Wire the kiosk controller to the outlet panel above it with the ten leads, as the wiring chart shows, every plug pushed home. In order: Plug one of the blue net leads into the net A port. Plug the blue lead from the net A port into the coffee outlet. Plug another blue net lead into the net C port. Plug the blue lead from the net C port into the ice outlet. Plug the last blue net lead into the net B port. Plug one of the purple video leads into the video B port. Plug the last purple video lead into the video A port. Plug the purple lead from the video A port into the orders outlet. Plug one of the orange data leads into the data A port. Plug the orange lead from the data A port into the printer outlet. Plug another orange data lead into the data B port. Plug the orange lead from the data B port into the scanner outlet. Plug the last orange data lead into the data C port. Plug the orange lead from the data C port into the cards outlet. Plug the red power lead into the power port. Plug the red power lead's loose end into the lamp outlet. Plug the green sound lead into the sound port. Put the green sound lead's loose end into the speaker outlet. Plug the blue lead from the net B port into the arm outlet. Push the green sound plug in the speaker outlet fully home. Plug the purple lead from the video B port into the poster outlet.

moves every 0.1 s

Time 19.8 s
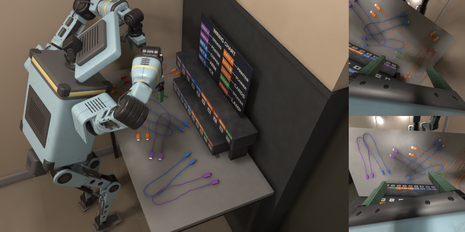C547 R479760529499600500439500579110e464710454 L455763605499600500439500579110e390718644

hold
B500498497
B500494489
B499488478
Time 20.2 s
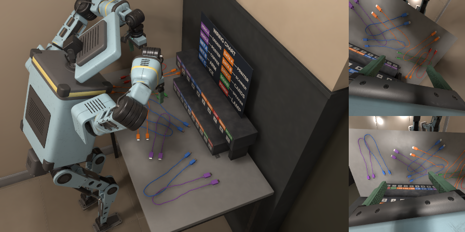C547 R479760528499600499440500580110e464710452 L456763603500600500440500580110e392718643

B498482467
B497476458
B497472450
B496469444
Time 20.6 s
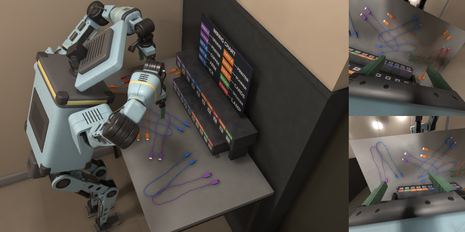C547 R483760502499600500452500587110e458710433 L470763580499600500452500587110e409718631

B496466439
B496465436
B496465437
B495466439
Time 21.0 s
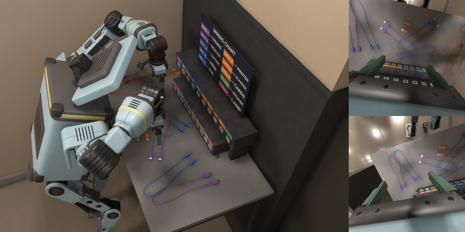C547 R482760467499600500469500595110e444710405 L485763546499600500469499595110e434718609

B496468442
B496472447
B497475455
B498480464
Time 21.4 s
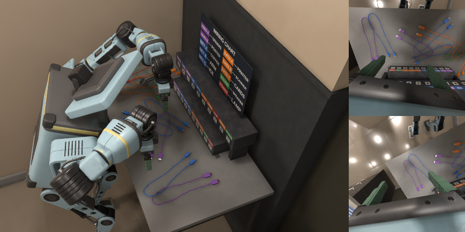C547 R475760441499600500484500599110e428710384 L490762518499600501484499599110e451718586

B499485473
B499492484
hold
hold
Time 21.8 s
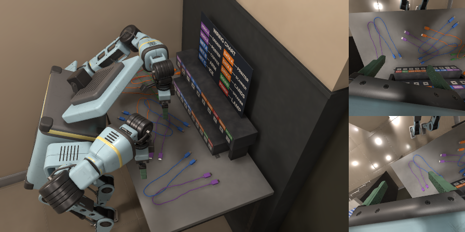C547 R473760434499600500488500599110e422710377 L491762511500600501488499599110e455718578

hold
hold
hold
hold
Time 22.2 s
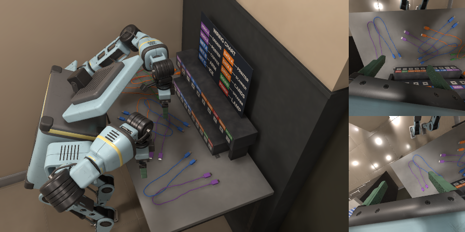C547 R473760435499600500488500599110e422710378 L491763511500600500488499599110e455718579

hold
hold
hold
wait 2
R500500498500501500500
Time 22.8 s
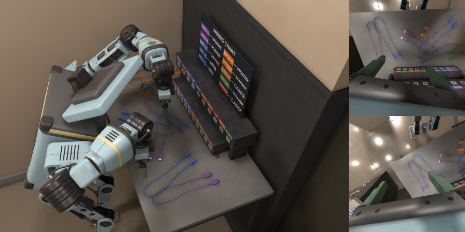C547 R473760435499600500488500599110e422710378 L491763511500600500488500599110e455718579

R500499496
R500499493501502499500
R500499490501504499500e491504494
R500500487501505499500e489504493
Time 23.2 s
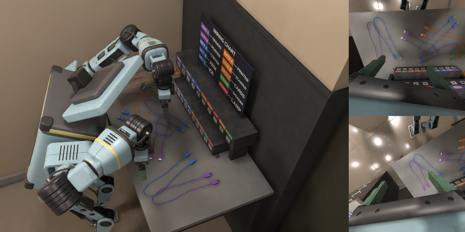C547 R473760432500600501492499600110e420711376 L491763512500600500488500599110e455718579

R500499485502505498500e488506491
R499500483502505498500e487509489
R499501481502506499500e487511489
R498501480503507499500e486513488
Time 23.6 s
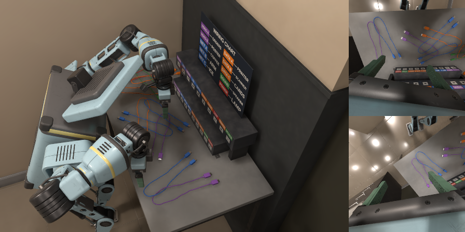C547 R473760424503600504500496600110e415715371 L491763512499600500488500599110e455718579

R498502479503507499500e485514487
R497504479504507499500e485517486
R497506479504507499500e486520485
R497507479504507499500e487522485
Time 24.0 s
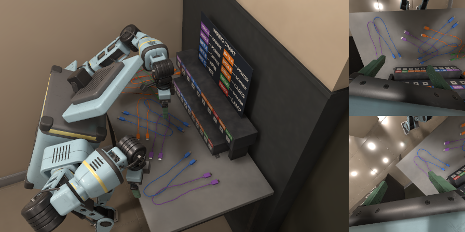C547 R472761415505599510510490599110e408723365 L491763512500600500488500599110e455718579

R497509480505506499500e488523486
R497511482506505500500e490525487
R497513485506505501500
R498515488506504501500
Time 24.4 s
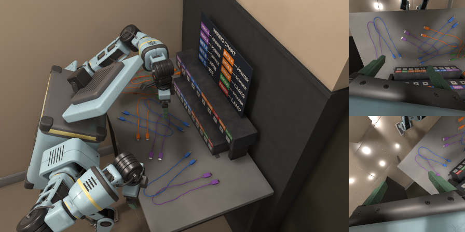C547 R470766408506598518518481596110e404734359 L491763512499600500488500599110e455718579

R500516490505503501500e499528489
R501517493505502501500e503529490
R502517497505501501500e505529491
R502517501505499501500e509528493
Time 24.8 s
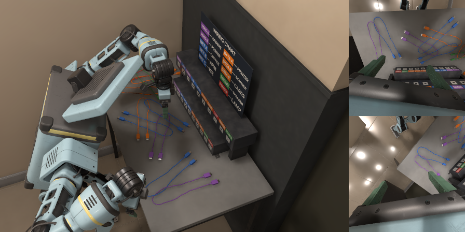C547 R471773405506596526522473594110e404747354 L491762511500600500488500599110e455718579

R503517503504498502500e513528494
R505516506503497502500e516524496
R506516509502496502500e518523497
R507514512501496501500e521520499
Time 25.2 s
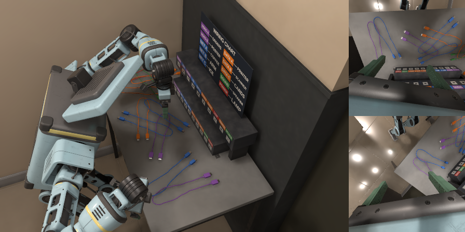C547 R473781408502595532518469593110e411758352 L491763512500600500488500599110e455718579

R507512513500495501500e523517500
R507511514499494501500e524514502
R507509515498494501500e524511503
R507508515497494500500e524508504
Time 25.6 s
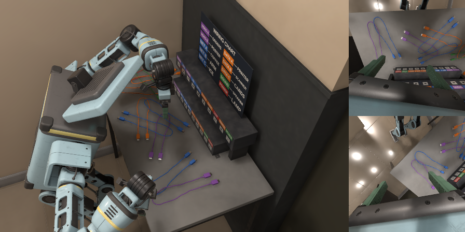C547 R476785414498595530511470595110e421764353 L491763511500600500488499599110e455718579

R507506515497494500500e523503505 Le499498500
R507505514496494500500e524501506
R507503514494494499500e524497507 Le499500500
R506503513494494499500e522494506
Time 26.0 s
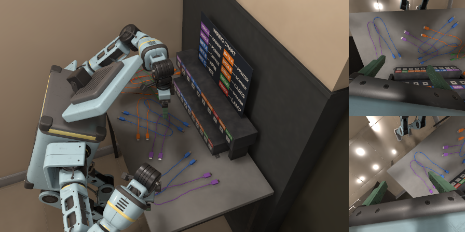C547 R479787420496597523502477597110e431765356 L491763511500600500488500599110e455717579

R505501511494495499500e519493506
R504500509494496499500e518493507
R504500508494496499500e515492506
R504500507494496498500e513490506 Le502503501
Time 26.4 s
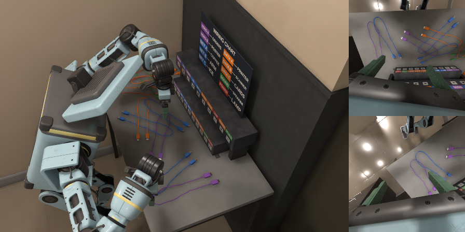C547 R481788424496599514494486599110e439762359 L491763511499600500488499599110e455717579

R504499505494497498500e511490507
R503499504494498499500e509492506
R503498503495498498500e507491506
R502499503496498498500
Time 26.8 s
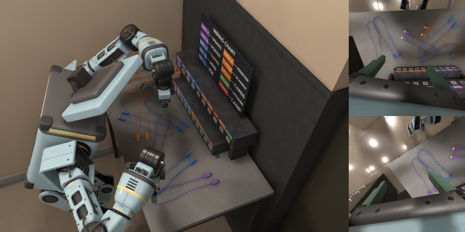C547 R482787426499600505490495599110e443757361 L491763512500600500488500599110e455718579

R501499502496499499500
R502498501497499499500e503493503
R501500501498499500500e501492502
Re502497502
